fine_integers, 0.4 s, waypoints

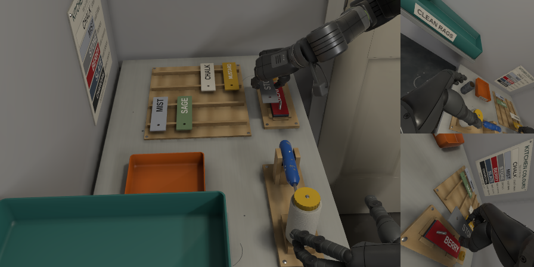R 317 -445 72, -18 -50 -85, 93 -36 1, 21, tips 15 21 124, 15 71 125, 7 43 65, -10 41 58, -22 40 53. L 510 78 233, -6 -94 -33, -98 0 19, 96, tips 15 12 123, 21 -106 124, 4 -106 125, -13 -107 122, -28 -104 102. Base. Camera 809 358 721, -27 -71 -66, -93 38 -3
31725,-44519,7162,22690,15483,-6414,2071,1492,2148,12441,1536,7092,12543,653,4346,6498,-992,4106,5782,-2158,4046,5258,51026,7774,23263,15179,-13187,8609,9600,1503,1196,12309,2112,-10563,12425,397,-10617,12530,-1257,-10691,12154,-2815,-10436,10223,0,0,0

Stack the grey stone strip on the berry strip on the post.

28205,-44412,6776,22633,15426,-6452,588,1605,3949,12047,1739,5373,12135,653,4446,6298,-992,4206,5582,-2165,4166,5101,50966,7770,23297,15177,-13173,8614,9600,1502,1195,12310,2112,-10562,12425,396,-10616,12531,-1258,-10692,12153,-2815,-10435,10223,3,-5,2
